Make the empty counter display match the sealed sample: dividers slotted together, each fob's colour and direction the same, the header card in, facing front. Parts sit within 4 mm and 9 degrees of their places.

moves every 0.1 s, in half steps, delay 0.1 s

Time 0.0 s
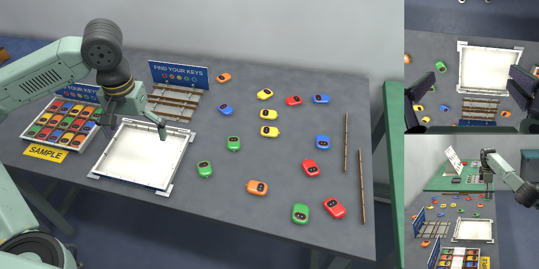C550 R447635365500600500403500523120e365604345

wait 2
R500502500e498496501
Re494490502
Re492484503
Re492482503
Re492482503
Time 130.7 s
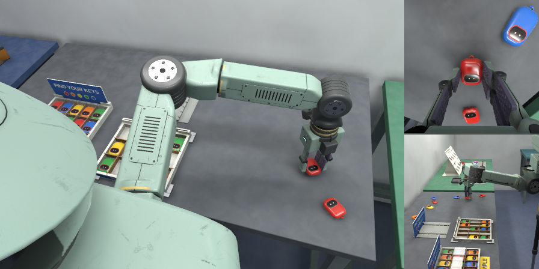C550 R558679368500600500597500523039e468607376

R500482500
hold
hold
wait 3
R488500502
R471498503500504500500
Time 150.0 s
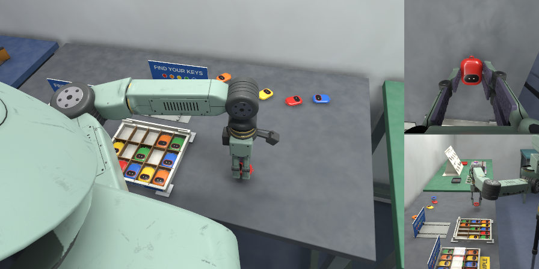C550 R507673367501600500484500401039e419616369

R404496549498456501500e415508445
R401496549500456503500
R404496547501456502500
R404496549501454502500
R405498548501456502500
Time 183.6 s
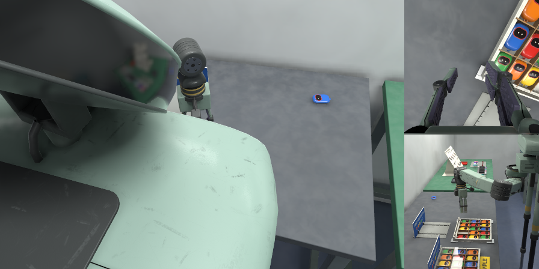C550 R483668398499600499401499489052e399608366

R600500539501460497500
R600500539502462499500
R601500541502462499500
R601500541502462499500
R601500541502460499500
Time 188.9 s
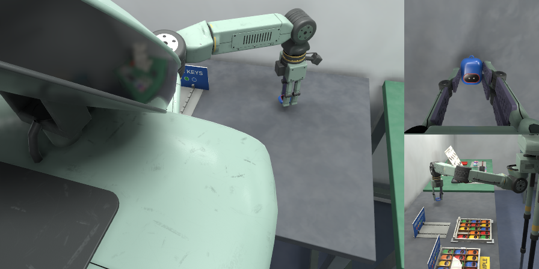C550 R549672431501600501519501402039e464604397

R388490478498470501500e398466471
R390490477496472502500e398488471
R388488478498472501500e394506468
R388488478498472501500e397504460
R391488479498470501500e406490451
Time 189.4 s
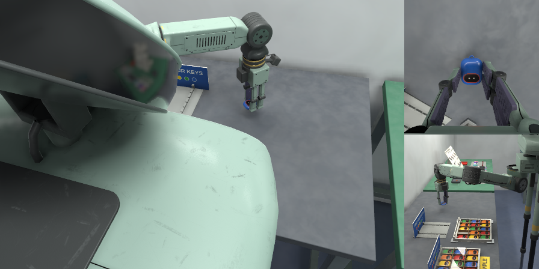C550 R520669425500600501543501410039e436599390

R391488479498470501500e407502448
R388490478498472501500e406520447
R391494479498474501500e414516440
R389496480498472501500
R391496479498472501500
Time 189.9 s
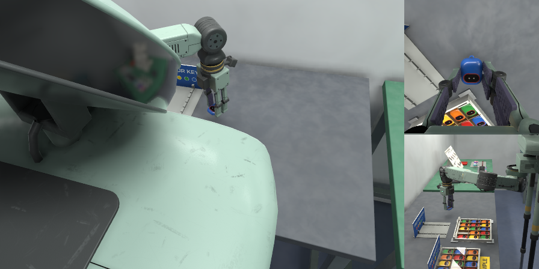C550 R491667419500600501565501424039e411601375

R388498478498472501500
R388500478498470501500
R388500478498470501500
R394500480498472501500
R394502480500474500500
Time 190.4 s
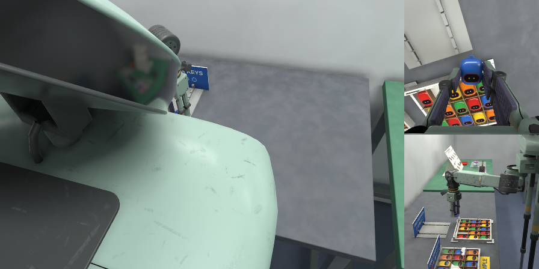C550 R461666413500600500583500444039e393600353

R393506478500474500500
R398516480498474501500
R413528483498476501500
R438540489499484503500
R461544493501490502500
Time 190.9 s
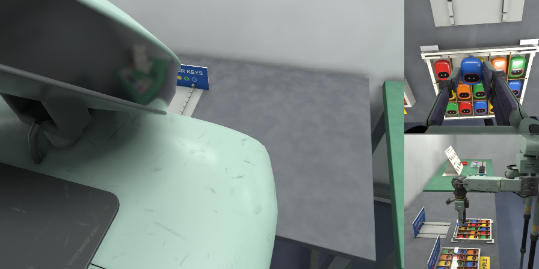C550 R435669407501600500593499465039e384602333

R482534496
R495520498
R500510500
hold
hold
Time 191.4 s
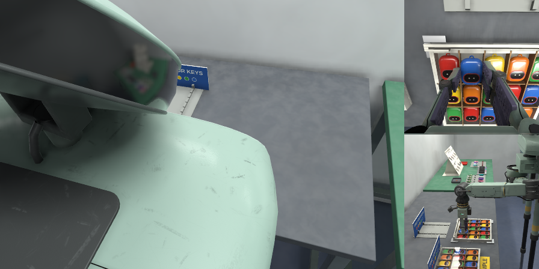C550 R430677406500600500595500469039e382606330

hold
R500500500500500500514
R500500500500500500508
hold
hold
hold
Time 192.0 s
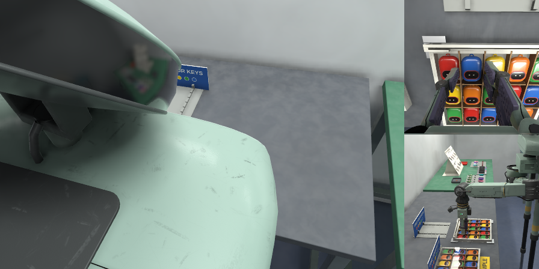C550 R430677406500600500595500469047e382606330

hold
R501490502500498500500
R504478507500494500471
R507458523500484500500
R512442541500472500500
R519434560500458500500
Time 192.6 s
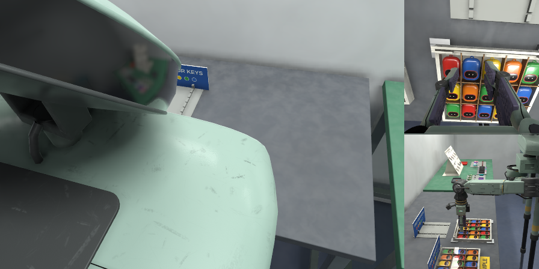C550 R431671410500600500597500477047e383603332

R525436572500450500500e533470566
R528442582500444500500e532496578
R528450582500442500500e537498578
R530462590501438502500e547490579
R531478592501436502500
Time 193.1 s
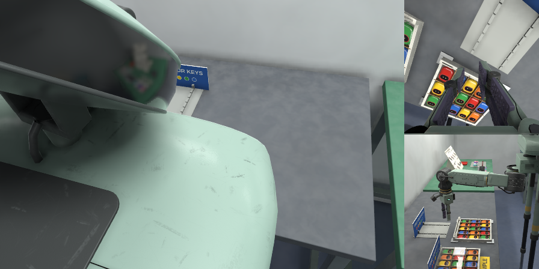C550 R437655430501600499597500525022e392598349

R533490597503434501500
R532498598503432501500
R531500597503434501500
R532500598503432501500
R529502588501438502500
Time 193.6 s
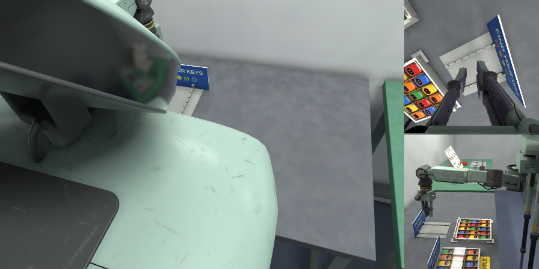C550 R446653455500600499565500576018e408596371

R525502577501446502500
R517502556503460501500
R509502536503476501500
R502502517503490501500
hold
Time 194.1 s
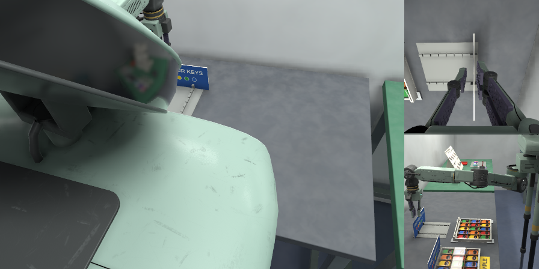C550 R451653471500600499532501595018e425599384

hold
hold
R510498497
R523500493
R545502486
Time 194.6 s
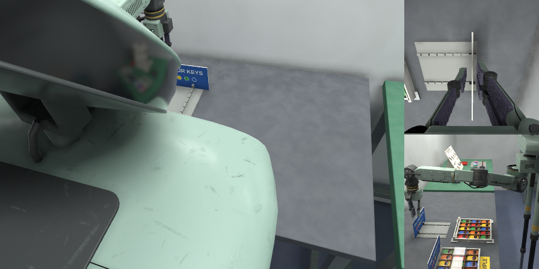C550 R452653471500600500532500595018e425599385

R556504483500498500500
R551514486
R533524490
R515534495
R505536497
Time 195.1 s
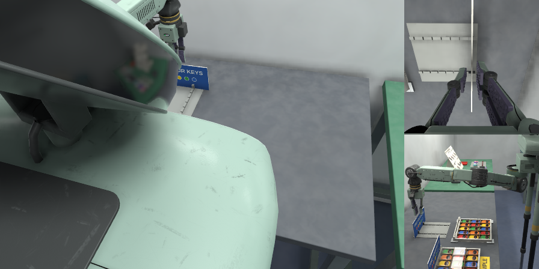C550 R463657467500600500531500595018e426599385

R500530500
R500520500502500499482
R500510500
hold
R498502501
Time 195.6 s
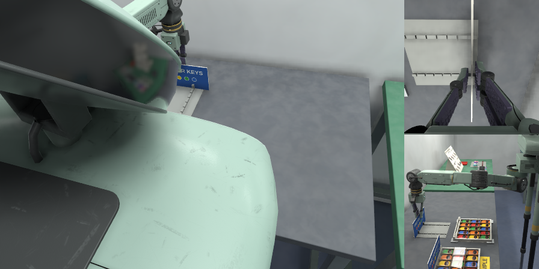C550 R464662467500600501531499595008e425601385

hold
hold
R500490500
R500476500
R500466500
